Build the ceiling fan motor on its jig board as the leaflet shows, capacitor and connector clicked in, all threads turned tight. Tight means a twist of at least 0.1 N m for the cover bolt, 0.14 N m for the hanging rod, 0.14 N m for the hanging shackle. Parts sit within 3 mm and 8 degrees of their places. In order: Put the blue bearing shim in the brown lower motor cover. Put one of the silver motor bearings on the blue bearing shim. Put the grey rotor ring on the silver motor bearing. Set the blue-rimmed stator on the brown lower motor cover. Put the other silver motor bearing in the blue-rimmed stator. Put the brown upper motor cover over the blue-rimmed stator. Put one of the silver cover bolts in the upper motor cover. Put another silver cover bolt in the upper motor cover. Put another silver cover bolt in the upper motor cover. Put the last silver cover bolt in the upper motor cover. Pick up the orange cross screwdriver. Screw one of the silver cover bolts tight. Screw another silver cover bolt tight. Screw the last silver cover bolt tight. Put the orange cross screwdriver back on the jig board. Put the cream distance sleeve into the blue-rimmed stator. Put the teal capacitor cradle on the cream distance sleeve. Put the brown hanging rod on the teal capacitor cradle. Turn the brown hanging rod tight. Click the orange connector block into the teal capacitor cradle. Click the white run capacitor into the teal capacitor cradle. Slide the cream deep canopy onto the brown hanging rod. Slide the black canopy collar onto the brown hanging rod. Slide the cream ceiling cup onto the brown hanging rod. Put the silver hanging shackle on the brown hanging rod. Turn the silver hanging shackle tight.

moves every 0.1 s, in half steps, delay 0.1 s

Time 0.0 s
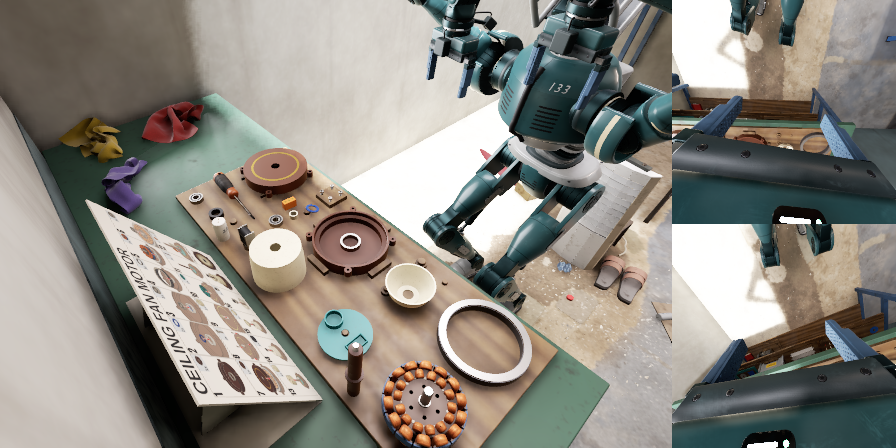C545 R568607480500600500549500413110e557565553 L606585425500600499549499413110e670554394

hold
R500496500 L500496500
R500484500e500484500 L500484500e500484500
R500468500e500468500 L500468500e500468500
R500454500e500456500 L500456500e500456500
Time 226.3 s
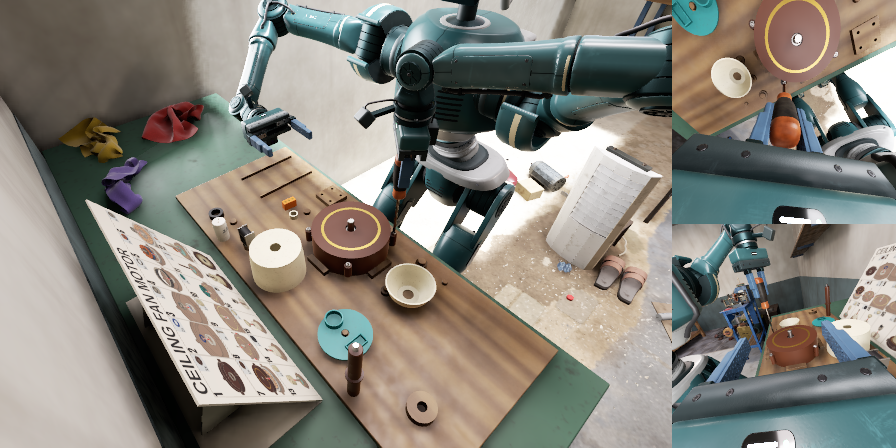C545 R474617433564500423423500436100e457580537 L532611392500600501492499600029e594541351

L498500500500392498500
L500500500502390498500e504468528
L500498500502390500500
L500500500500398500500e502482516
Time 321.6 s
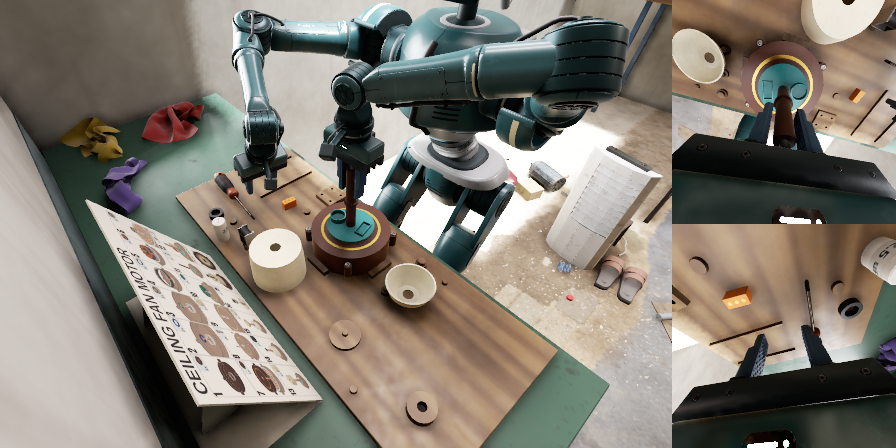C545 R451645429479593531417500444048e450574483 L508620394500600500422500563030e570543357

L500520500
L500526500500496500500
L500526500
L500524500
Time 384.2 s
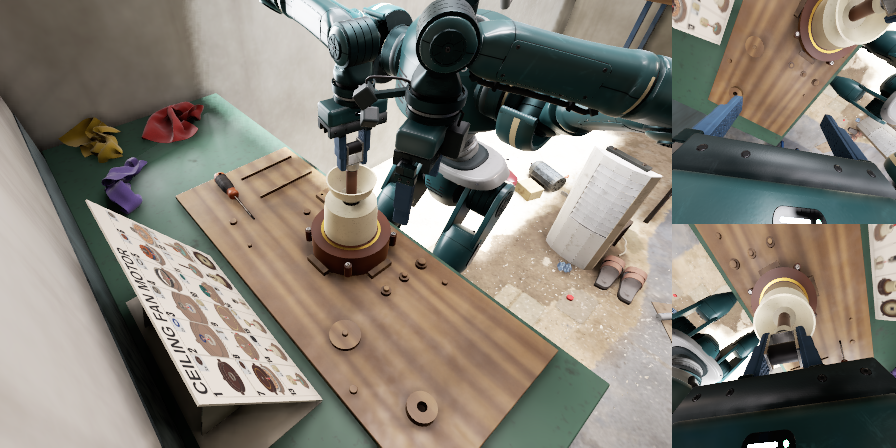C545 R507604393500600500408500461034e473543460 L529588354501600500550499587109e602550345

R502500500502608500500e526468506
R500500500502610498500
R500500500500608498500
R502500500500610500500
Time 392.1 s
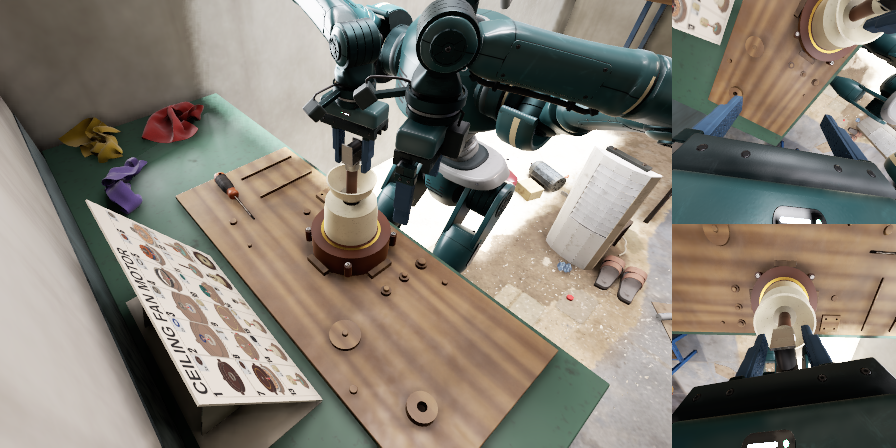C545 R507604393500600500413500549048e477537462 L529588354501600500550499587109e602550345

R500500500500392500500e484526494
R500502500500390500500
R500502502500392500500
R500500500500392500500
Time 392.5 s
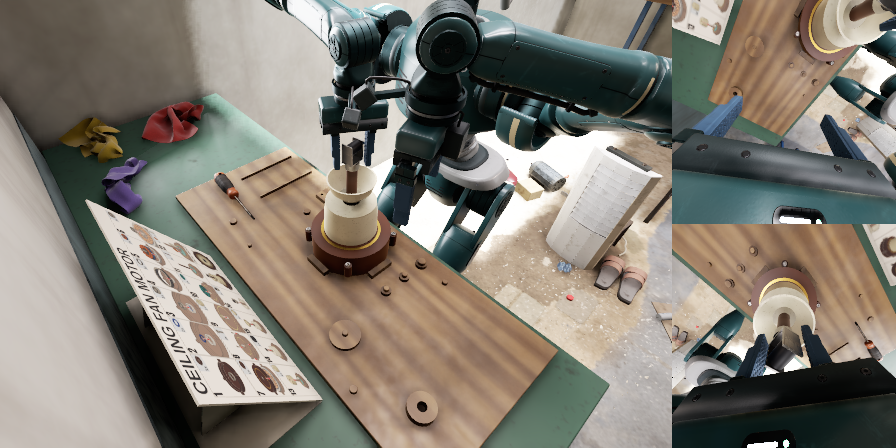C545 R507604393500600500404500473048e473543460 L529588354501600500550499587109e602550345

R500500500500408500500
R500500500500448500500
hold
R500500500500498500500
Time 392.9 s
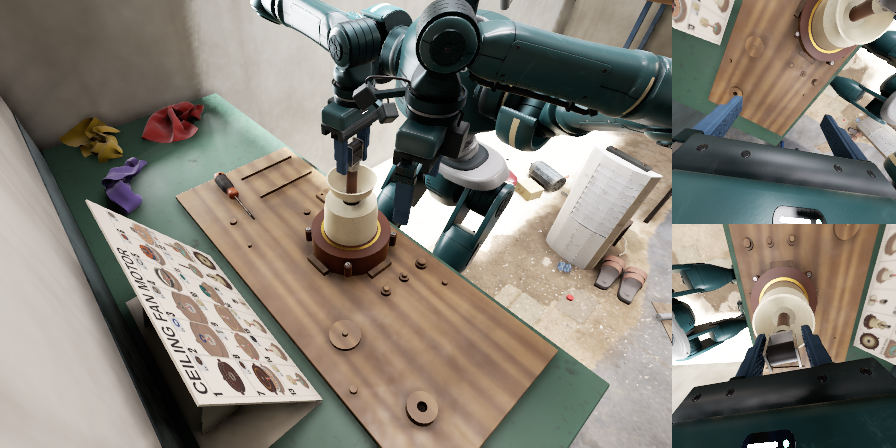C545 R507604393500600500437500423048e470549459 L529588354501600500550499587109e602550345

R500500500500500500481
hold
hold
hold
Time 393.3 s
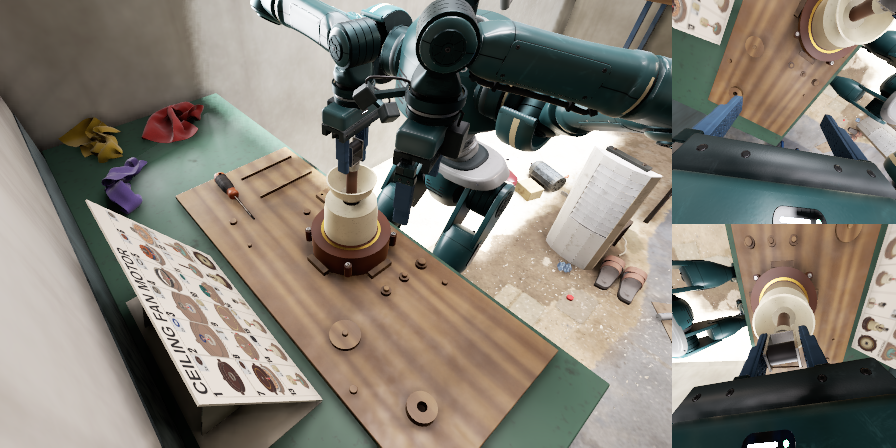C545 R507604393500600500438500422036e470549459 L529588354501600500550499587109e602550345

hold
hold
R500500500500516500494
R500500500500556500500e510480506
R500500500500592500500
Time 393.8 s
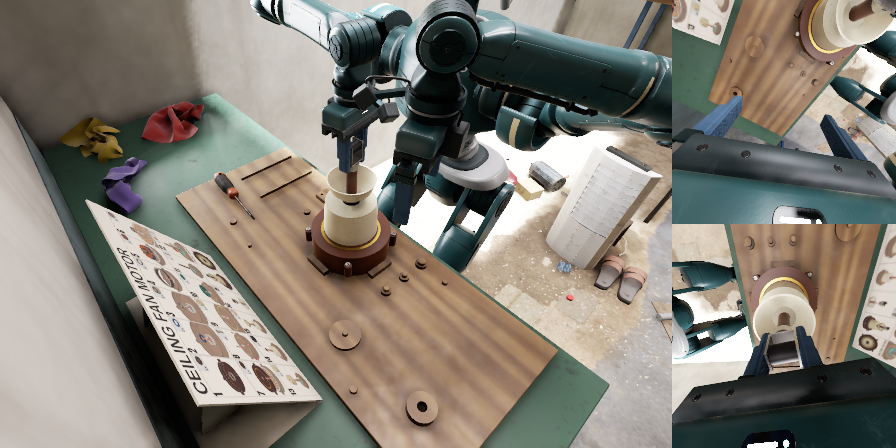C545 R507604393500600500434500425034e470548459 L529588354501600500550499587109e602550345

R502500500500606500500
R500500498500610500500
R500500498500608500500
R500500500500608500500e522468506
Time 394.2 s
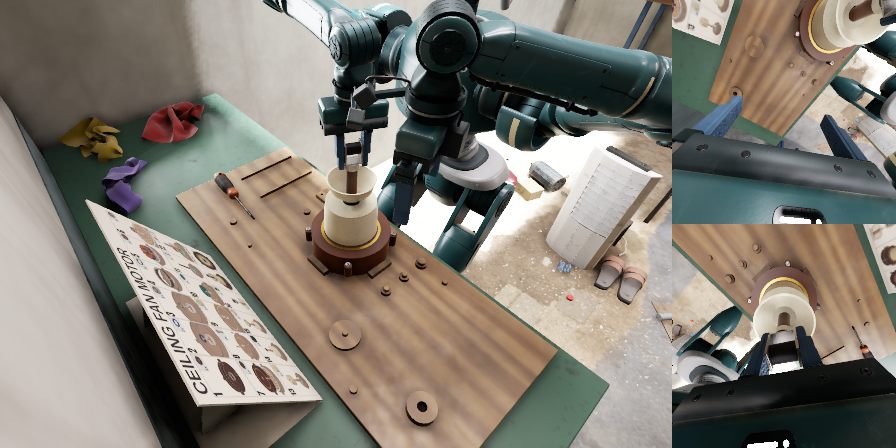C545 R507604393500600500401500486034e473543461 L529588354501600500550499587109e602550345

R502500500500608500500
R500500500500610500500
R500500500500610500500
R500500500500608498500e532468506
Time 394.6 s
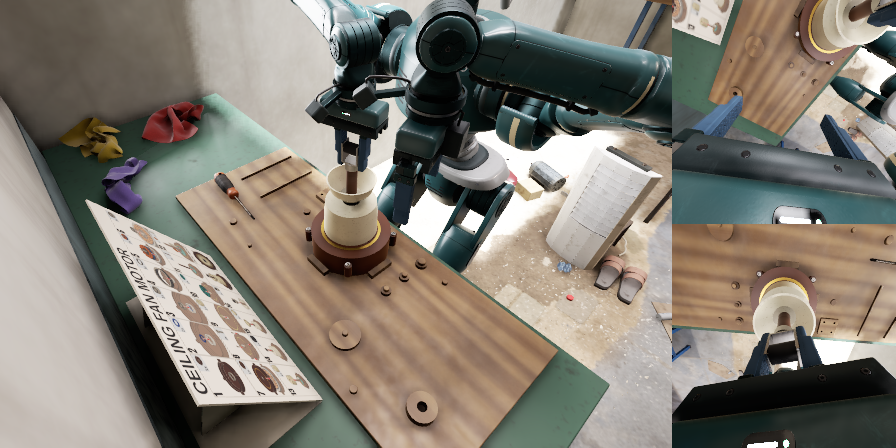C545 R507604393499600500420500560034e478536462 L529588354501600500550499587109e602550345

R502502500500608498500
R502502498500608500500
R502502498500608500500
R500502498500610498500
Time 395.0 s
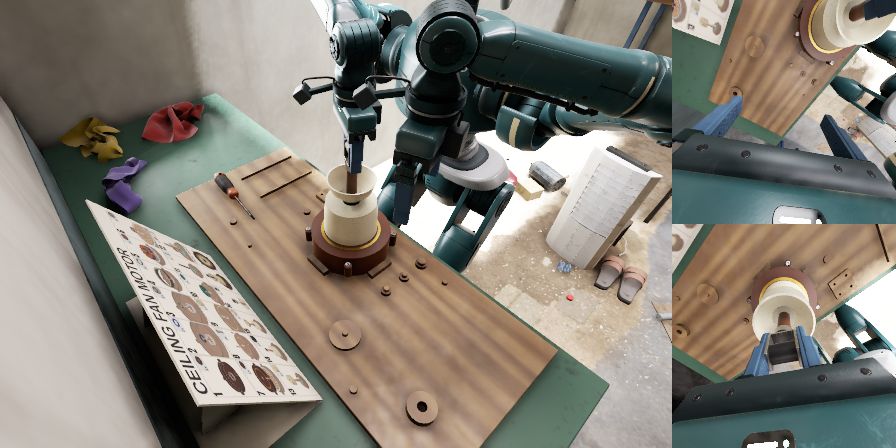C545 R507604393499600500485500599034e485530463 L529588354501600500550499587109e602550345

R500502500500610498500
R500502500500592498514
R500502500500552500500
R500500500
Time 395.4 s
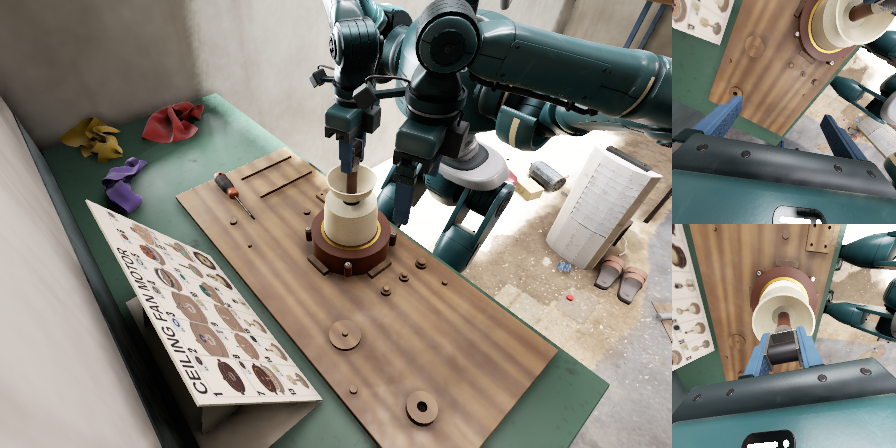C545 R507604393500600500557500582038e493525463 L529588354501600500550499587109e602550345

hold
R500498500500482500500
R500500500500442500500
R500500500500408500500
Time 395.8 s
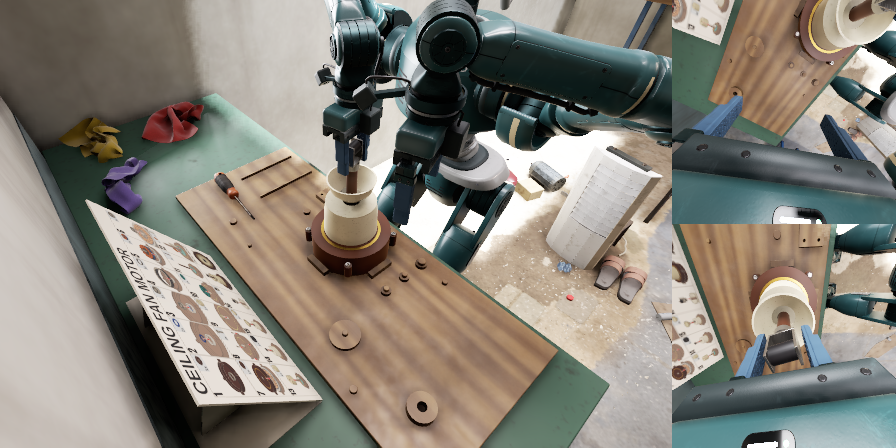C545 R507604393500600500560500580048e493525463 L529588354501600500550499587109e602550345

R498500500500394500500
R498500500500390500500e464526498
R500500500498390500500
R502500500498390500500
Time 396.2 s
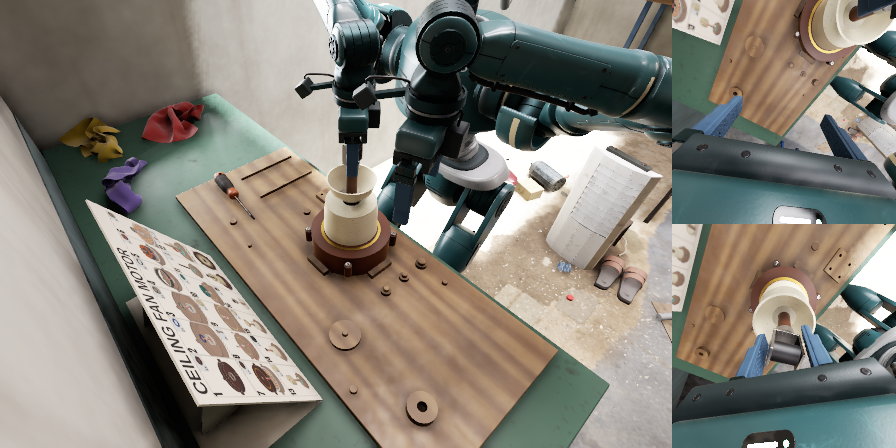C545 R506604393500600500493500600048e485530463 L529588354501600500550499587109e602550345

R500500500500392500500
R498500500500392500500
R498500500500390500500e474528494
R500500500500392500500
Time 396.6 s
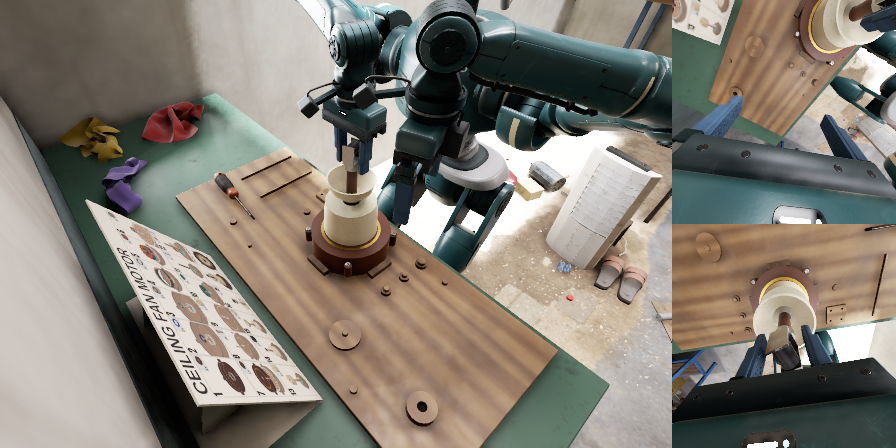C545 R507604393500600500424500565048e478536462 L529588354501600500550499587109e602550345

R502500500500390500500
R500500500498392500500
R500502500498392500500
R500502500500392500500e486524494
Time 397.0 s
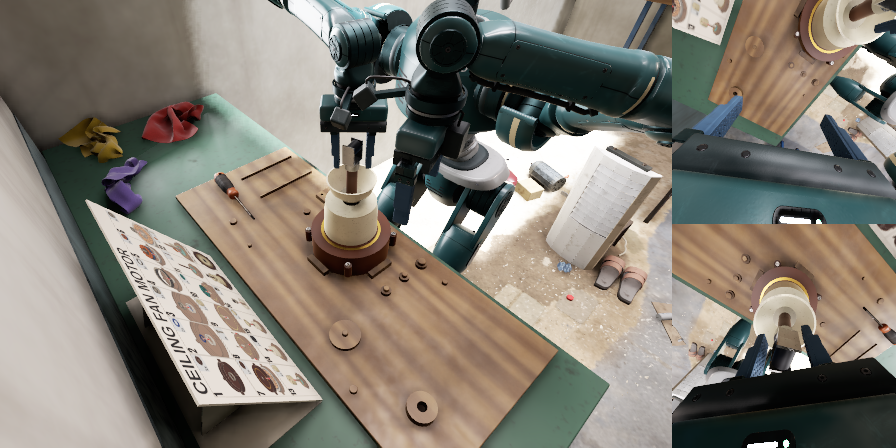C545 R507604393500600500400500493048e473543461 L529588353501600500550499587109e602550345

R500500500500392500500
R500498500500408500500
R500500500500446500500
hold
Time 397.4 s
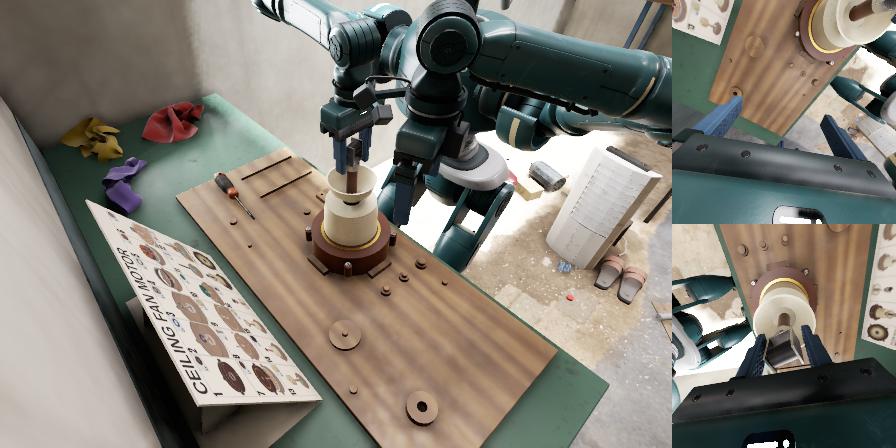C545 R507604393500600500432500427048e470548459 L529588354501600500550499587109e602550345

hold
R500500500500502500481
hold
R500500500500500500500
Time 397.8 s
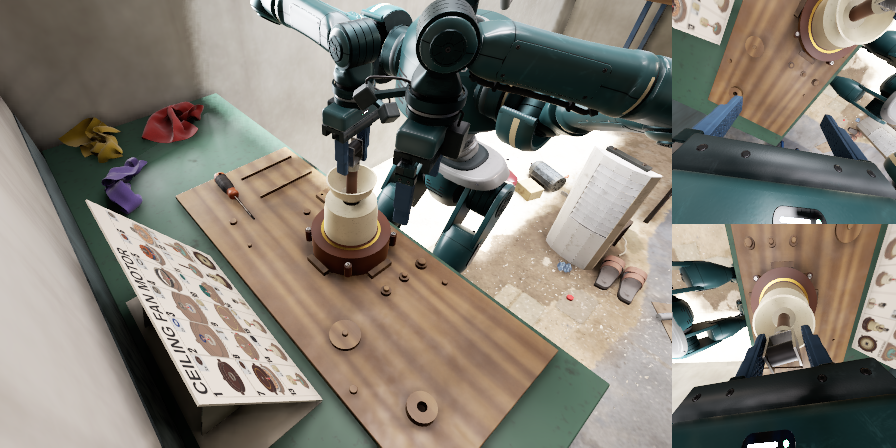C545 R507604393500600500437500422043e470548459 L529588354501600500550499587109e602550345

hold
hold
hold
R500500502500516500495
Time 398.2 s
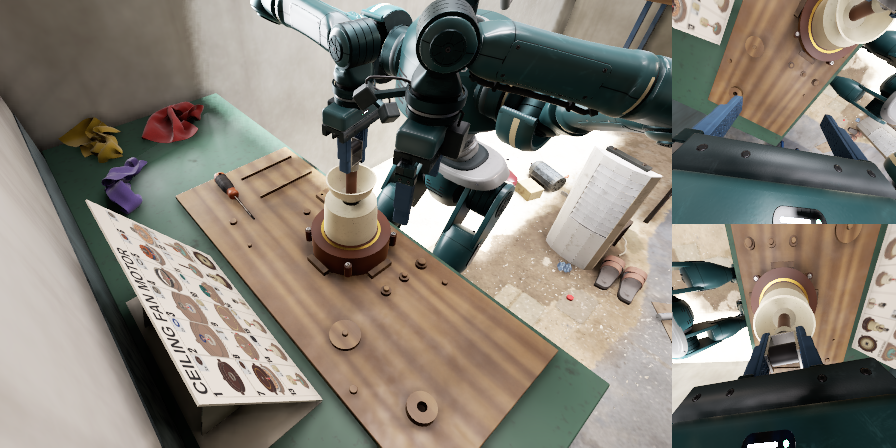C545 R507604393500600500437500422034e470548459 L529588354501600500550499587109e602550345

R500502502500556500500
R500502500502592500500
R500502500502606500500e518470506
R500502500502608500500
